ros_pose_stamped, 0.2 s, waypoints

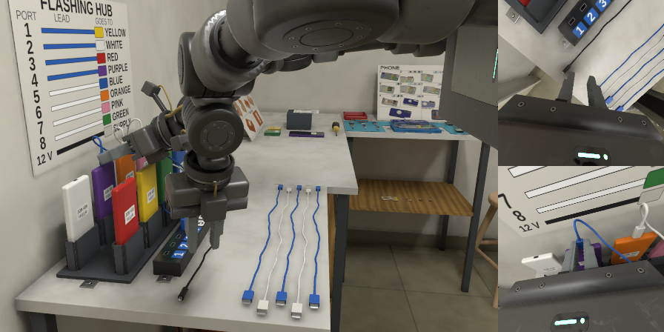R 781 -10 177, 91 -4 -40, -5 -100 0, 11. L 558 165 93, 14 -28 -95, -88 -47 0, 25. Base. Camera 416 777 394, 11 -95 -28, -99 -11 0
right_pose: {position: {x: 0.7809, y: -0.0098, z: 0.1771}, orientation: {x: 0.837, y: -0.022, z: 0.546, w: 0.012}}
right_gripper: {position: 0.0113}
left_pose: {position: {x: 0.5580, y: 0.1650, z: 0.0931}, orientation: {x: 0.846, y: -0.509, z: 0.135, w: 0.083}}
left_gripper: {position: 0.0248}
base: {forward: 0.0000, left: 0.0000, turn_left: 0.000}

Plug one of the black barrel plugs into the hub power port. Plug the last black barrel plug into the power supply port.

right_pose: {position: {x: 0.7822, y: -0.0096, z: 0.1722}, orientation: {x: 0.843, y: -0.014, z: 0.538, w: 0.008}}
right_gripper: {position: 0.0002}
left_pose: {position: {x: 0.5596, y: 0.1651, z: 0.0919}, orientation: {x: 0.846, y: -0.509, z: 0.134, w: 0.083}}
